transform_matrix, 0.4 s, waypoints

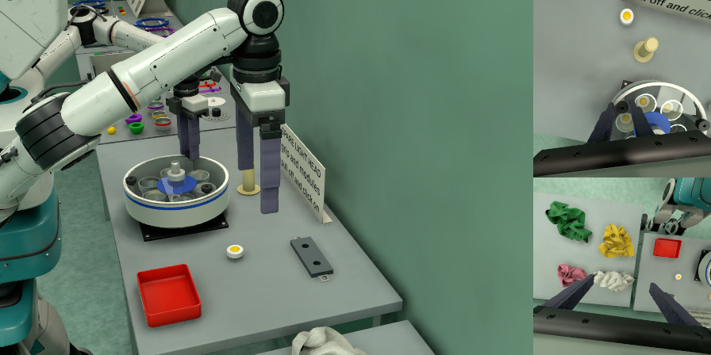R 462 -423 404, 0 0 -100, 0 100 0, 128. L 465 285 123, 0 0 -100, 41 -91 0, 35. Camera 246 -1251 866, 24 85 -47, 96 -27 0
right matrix: -1.000 0.001 0.001 0.462 0.001 1.000 0.001 -0.423 -0.001 0.001 -1.000 0.404; gripper: 0.128
left matrix: 0.913 0.409 -0.002 0.465 0.409 -0.913 0.005 0.285 0.001 -0.005 -1.000 0.123; gripper: 0.035

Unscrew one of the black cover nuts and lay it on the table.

right matrix: -1.000 0.001 0.001 0.462 0.001 1.000 0.001 -0.423 -0.001 0.001 -1.000 0.403
left matrix: 0.899 -0.439 0.003 0.465 -0.439 -0.898 0.005 0.285 0.000 -0.006 -1.000 0.123
